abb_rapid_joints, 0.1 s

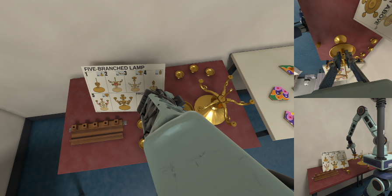R joints -54 23 -29 127 -35 39 120, 423 47 232, 23 -48 -85, 89 45 0, 16. Torso joints 365. Base. Camera 214 183 814, 43 3 -90, -2 -100 -4
MoveAbsJ [-54.4,22.6,-28.9,127.3,-35.5,38.9,119.6], vmax, fine, tool0;
g_MoveTo 16.1;
Set_torso [364.6];
Set_base [0.0,0.0,0.0];

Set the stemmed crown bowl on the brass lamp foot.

MoveAbsJ [-53.6,18.1,-31.6,124.8,-38.7,44.9,116.0], vmax, fine, tool0;
g_MoveTo 0.0;
